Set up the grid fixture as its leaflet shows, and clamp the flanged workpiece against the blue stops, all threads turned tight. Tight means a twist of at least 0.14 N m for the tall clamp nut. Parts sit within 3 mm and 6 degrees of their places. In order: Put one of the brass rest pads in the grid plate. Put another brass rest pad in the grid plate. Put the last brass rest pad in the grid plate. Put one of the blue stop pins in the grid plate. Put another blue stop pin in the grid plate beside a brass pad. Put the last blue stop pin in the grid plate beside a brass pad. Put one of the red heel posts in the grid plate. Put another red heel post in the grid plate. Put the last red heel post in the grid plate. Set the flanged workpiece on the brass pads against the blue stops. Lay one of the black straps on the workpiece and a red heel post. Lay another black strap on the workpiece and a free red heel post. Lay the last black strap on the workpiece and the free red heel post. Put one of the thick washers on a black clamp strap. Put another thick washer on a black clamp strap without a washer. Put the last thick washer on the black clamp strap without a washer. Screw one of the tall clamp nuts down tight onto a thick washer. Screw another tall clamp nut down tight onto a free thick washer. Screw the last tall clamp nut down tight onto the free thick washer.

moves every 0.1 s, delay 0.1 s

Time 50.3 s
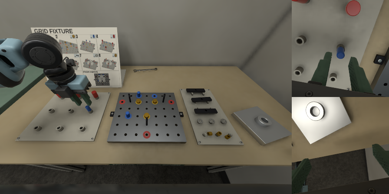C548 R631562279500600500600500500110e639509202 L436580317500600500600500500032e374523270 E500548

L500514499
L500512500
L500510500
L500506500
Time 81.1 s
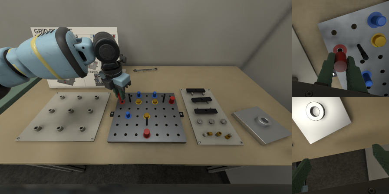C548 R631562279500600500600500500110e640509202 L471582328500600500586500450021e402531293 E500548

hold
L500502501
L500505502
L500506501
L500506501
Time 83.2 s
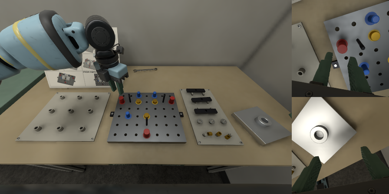C548 R628567291500600499594500465072e643514214 L469571328500600500587500450029e402526292 E500548

R483512520501511500500 L479484491
R484521518500510500500 L465487487
R487526514500507500500 L454490484e462496474
R493525507 L450492483
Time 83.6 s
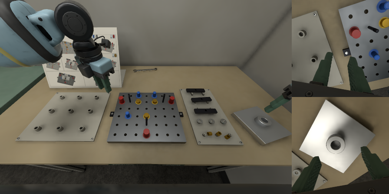C548 R621574299500600499587499450072e643518224 L457565323500600500587500450029e393524287 E500548

R498518502 L451492482
R500510500 L452492482
L451492482
L451493482
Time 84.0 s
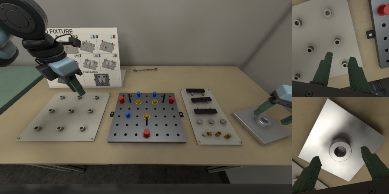C548 R620581300500600500586500449072e643518227 L436562316500600500587500450029e376525274 E500548

L452493482
L453493483e477503463
L459493485
L471495489
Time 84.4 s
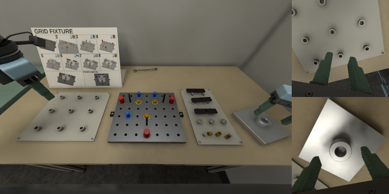C548 R620581300500600500586500449072e643518227 L415558308501600500587500450029e364527258 E500548

L482497494
hold
hold
L500500500
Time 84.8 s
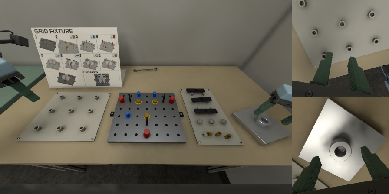C548 R620581300500600500586500449072e643518227 L409557306501600500587499450029e361528251 E500548

R500500500500501500500
hold
hold
R500507500500500500492
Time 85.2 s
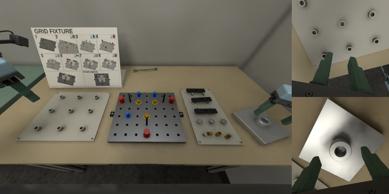C548 R620581300500600500586500449072e643518227 L408557306500600500587500450029e361528251 E500548

R501514500
R501516500
R500513500
R500511500
